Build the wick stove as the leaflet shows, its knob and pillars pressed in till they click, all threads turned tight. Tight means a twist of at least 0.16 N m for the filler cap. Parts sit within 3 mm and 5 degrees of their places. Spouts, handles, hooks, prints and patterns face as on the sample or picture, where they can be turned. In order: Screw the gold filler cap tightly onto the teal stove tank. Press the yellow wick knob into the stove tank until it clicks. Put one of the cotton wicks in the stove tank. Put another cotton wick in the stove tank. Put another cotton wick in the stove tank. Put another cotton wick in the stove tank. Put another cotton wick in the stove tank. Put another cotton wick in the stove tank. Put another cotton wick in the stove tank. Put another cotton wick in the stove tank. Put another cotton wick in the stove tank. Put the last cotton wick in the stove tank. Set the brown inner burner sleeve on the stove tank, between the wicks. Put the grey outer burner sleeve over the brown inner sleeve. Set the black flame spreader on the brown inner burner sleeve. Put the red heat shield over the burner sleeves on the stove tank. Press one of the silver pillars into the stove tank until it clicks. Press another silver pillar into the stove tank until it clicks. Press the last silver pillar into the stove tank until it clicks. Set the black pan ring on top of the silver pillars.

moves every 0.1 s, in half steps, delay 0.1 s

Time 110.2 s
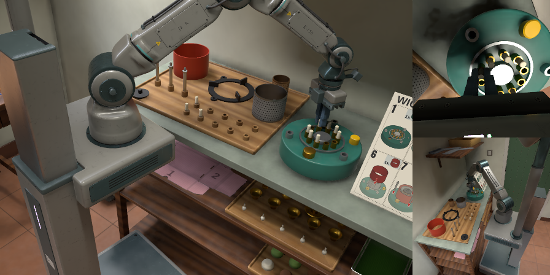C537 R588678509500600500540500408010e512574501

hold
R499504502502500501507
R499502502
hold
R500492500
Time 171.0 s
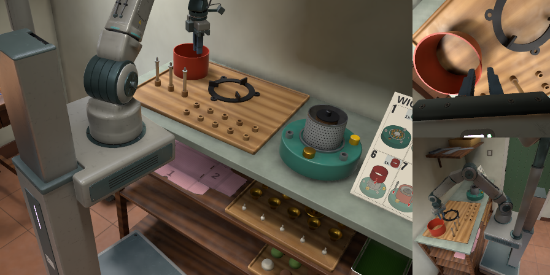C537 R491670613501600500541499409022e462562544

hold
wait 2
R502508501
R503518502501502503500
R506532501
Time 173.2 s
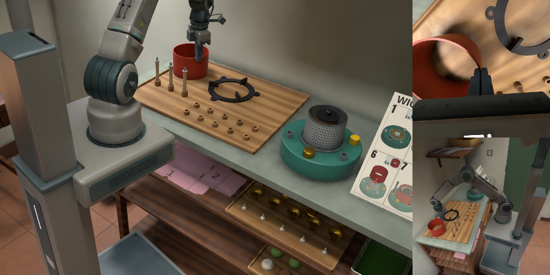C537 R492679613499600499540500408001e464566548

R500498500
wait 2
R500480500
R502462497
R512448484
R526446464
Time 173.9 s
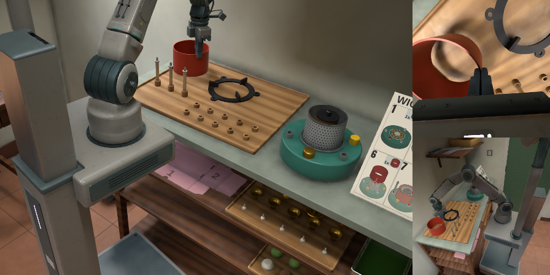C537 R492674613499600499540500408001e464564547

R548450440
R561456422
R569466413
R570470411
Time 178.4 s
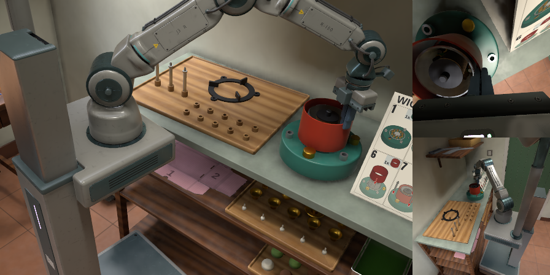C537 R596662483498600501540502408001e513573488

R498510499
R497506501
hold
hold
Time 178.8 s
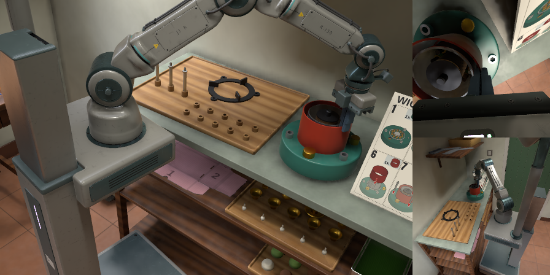C537 R596664483499600502540503408001e513573487

hold
hold
R500500500
R502502501
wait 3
R500502500500500500510
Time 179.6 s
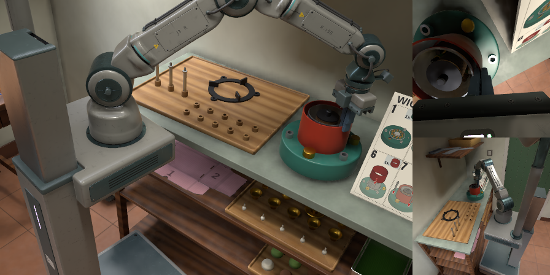C537 R596664483498600502540503408001e514574488

R499502497500500500507
hold
R500496500
R500486500
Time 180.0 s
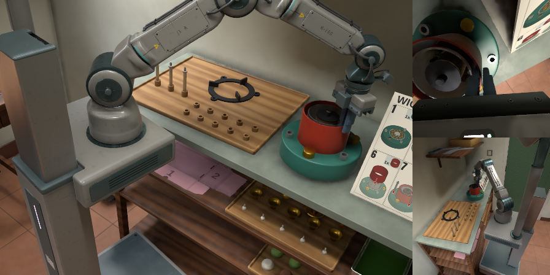C537 R596665482498600502540502408006e514574488

R500476500
R498464499
R497456501
R486464512
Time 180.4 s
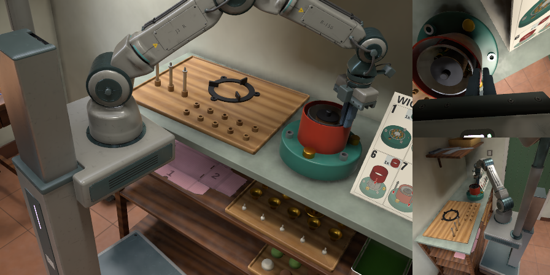C537 R596659483498600502540503408006e513572487

R470476526
R443488547
R423494566
R408500578
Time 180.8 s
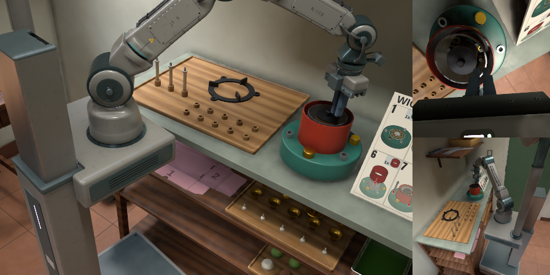C537 R588655489498600502540502408006e507565490

R404504582500498500508
R401506583
R399506582500500500500
R401506583
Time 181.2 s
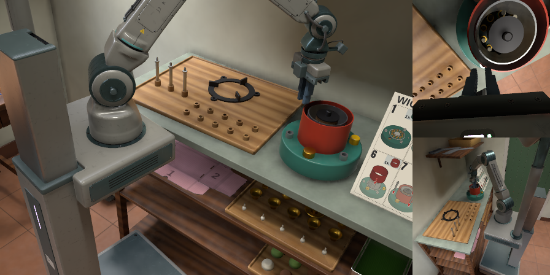C537 R567655506499600502541502409014e492554496

R401506583
R402506585
R400506584
R401506583
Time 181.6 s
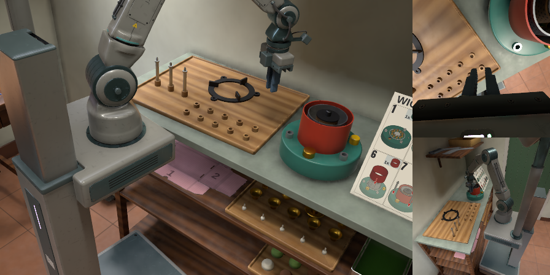C537 R546656524499600501540501408014e478547501

R401506583500500500500
R403506584
R400506584
R401506583
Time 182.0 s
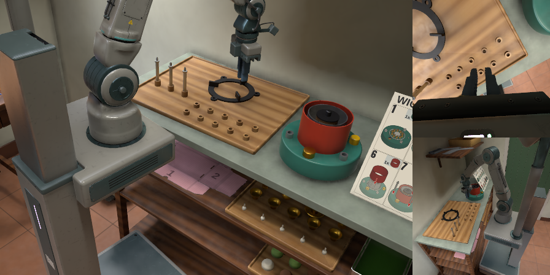C537 R525657541500600501540501408014e467543504

R401504583
R403506584
R403506584
R403506584
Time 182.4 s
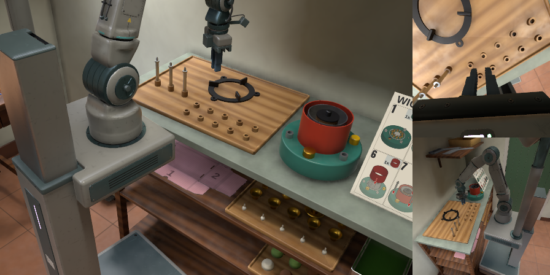C537 R505659558500600500540500408014e460541508

R402506581
R411510574
R427512563
R451516543
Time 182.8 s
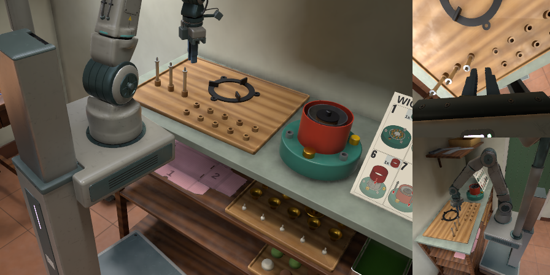C537 R485660574500600500540500408014e455542514

R472514523
R488510509
hold
hold
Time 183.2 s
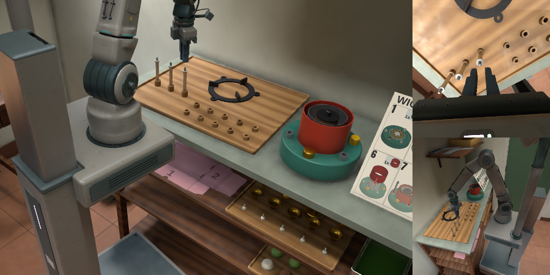C537 R480663579499600500540500408014e454544518

hold
hold
hold
R503498499
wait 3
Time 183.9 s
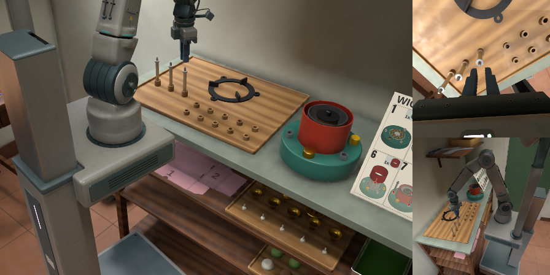C537 R480663579499600500540500408014e454544518

R501510503
R500520504
R501534505
R501542505498498499500
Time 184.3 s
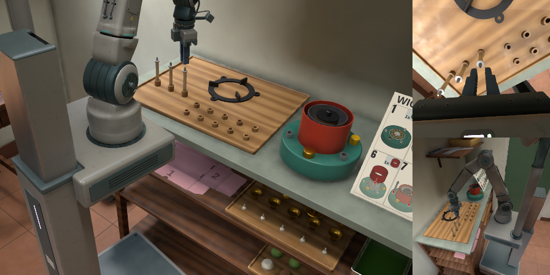C537 R480665579499600500540500408014e455544519

R501538503
R502528501500500500500
R501514498
hold
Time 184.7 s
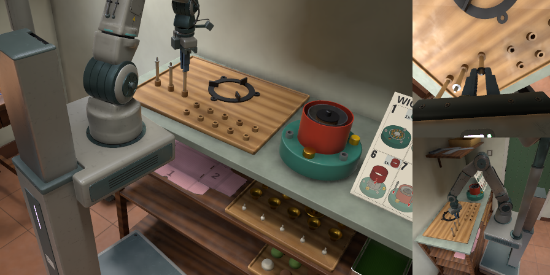C537 R480673580500600499540500409014e457547525

hold
R498498499500500500486
hold
R500500500
hold
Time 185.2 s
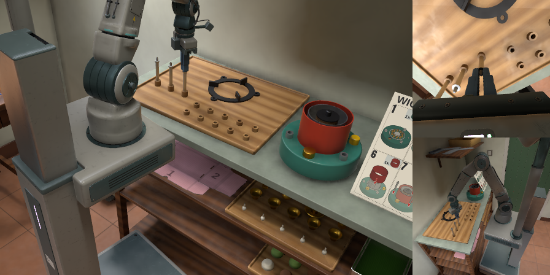C537 R480673580500600499540500409007e457547525

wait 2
R500488500
R500474500
R500458500
R503452495
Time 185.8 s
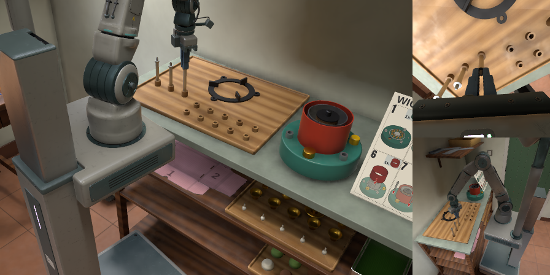C537 R480669580500600499540500409007e457546523

R511450481
R525454459
R542464427
R558474404
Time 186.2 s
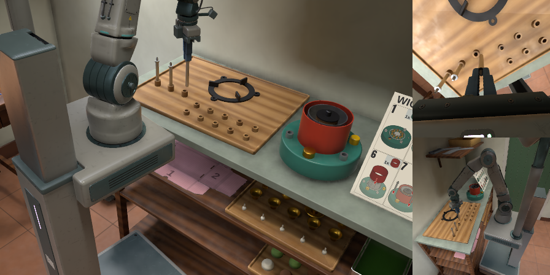C537 R484659574500600500541500409007e454543515

R567484389
R568490384
R568494384
R569494385
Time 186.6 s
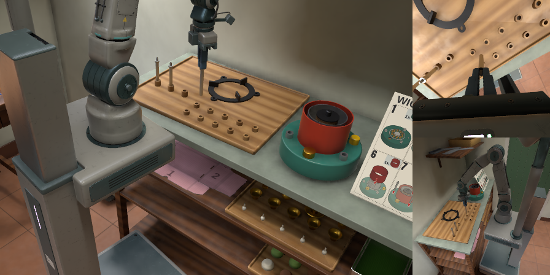C537 R497656551499600500540501409007e453539502

R569494385
R567494386
R567494386
R569494385
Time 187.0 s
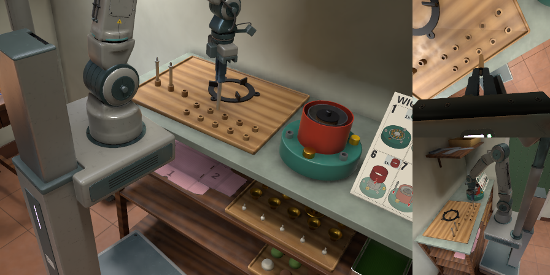C537 R512655528499600501541501409007e453538495

R569492385
R571492386
R573492390
R580492394
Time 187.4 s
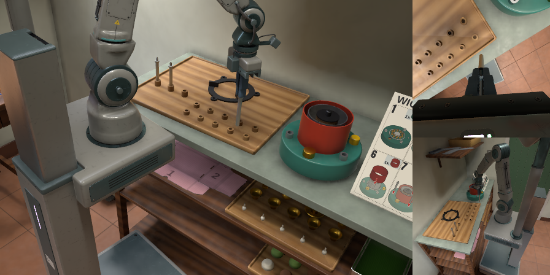C537 R526653504499600501541501409007e458538491

R588492401
R596492411
R608492425
R617492438
